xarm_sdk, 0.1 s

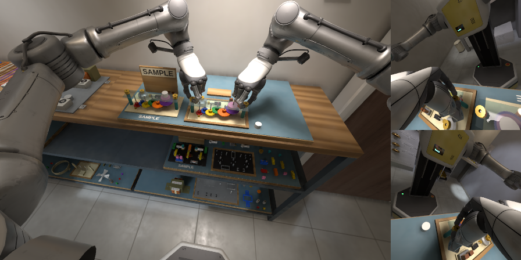R 598 -89 943, 1 1 -100, -72 70 0, 5, tips 17 35 123, 19 67 124, 7 47 80, -10 44 71. L 598 101 947, 0 -1 -100, 72 69 -1, 5, tips 17 -36 123, 18 -67 124, 7 -48 68, -11 -46 61. Base. Camera 136 12 1295, 67 11 -74, 16 -99 0
right.set_servo_cartesian([598.0, -89.2, 943.5, 179.9, 0.5, -134.0])
right.set_gripper_position(43)
right.move_thumb(17.1, 35.2, 122.8)
right.move_index(18.7, 66.6, 124.1)
right.move_middle(6.6, 46.8, 79.9)
right.move_ring(-10.4, 43.7, 71.2)
left.set_servo_cartesian([597.8, 101.2, 946.5, -179.7, 0.5, 133.7])
left.set_gripper_position(43)
left.move_thumb(17.2, -36.1, 122.7)
left.move_index(18.3, -66.6, 123.9)
left.move_middle(6.7, -48.4, 67.8)
left.move_ring(-10.7, -45.7, 60.8)
base.move(0.0, 0.0, 0.0)

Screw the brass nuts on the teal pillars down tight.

right.set_servo_cartesian([597.4, -88.3, 944.0, 179.9, -0.2, -126.0])
right.set_gripper_position(0)
right.move_thumb(17.6, 40.6, 120.2)
right.move_index(19.2, 61.7, 121.5)
right.move_middle(6.6, 46.8, 77.9)
right.move_ring(-10.4, 43.7, 69.2)
left.set_servo_cartesian([597.6, 100.6, 946.3, -180.0, 0.0, 125.8])
left.set_gripper_position(45)
left.move_thumb(17.3, -36.7, 121.5)
left.move_index(18.4, -67.8, 123.6)
left.move_middle(6.7, -48.2, 68.2)
left.move_ring(-10.7, -46.0, 60.5)
